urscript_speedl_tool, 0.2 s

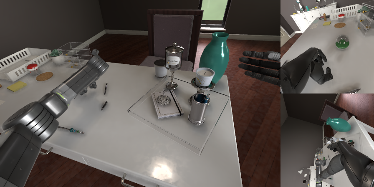R 260 174 326, -93 -16 32, 23 44 87, 96, tips 15 -12 123, 21 106 124, 4 106 125, -13 107 122, -28 104 102. L -307 458 621, -4 91 40, 100 0 10, 12, tips 17 -28 106, 18 -66 108, 6 -43 74, -10 -40 66, -22 -39 60. Camera 479, -5 63 77, 100 7 0

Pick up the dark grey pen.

speedl(in_tool([0.000, 0.000, 0.000, 0.00, 0.00, 0.00]), a=5) # right
rq_move(0) # right
set_thumb([0.000, 0.000, 0.000]) # right
set_index([0.000, 0.000, 0.000]) # right
set_middle([0.000, 0.000, 0.000]) # right
set_ring([0.000, 0.000, 0.000]) # right
set_little([0.000, 0.000, 0.000]) # right
speedl(in_tool([0.011, 0.054, -0.009, -0.02, 0.04, 0.04]), a=5) # left
rq_move(223) # left
set_thumb([0.000, 0.000, 0.000]) # left
set_index([0.000, 0.000, 0.000]) # left
set_middle([0.000, 0.000, 0.000]) # left
set_ring([0.000, 0.000, 0.000]) # left
set_little([0.000, 0.000, 0.000]) # left
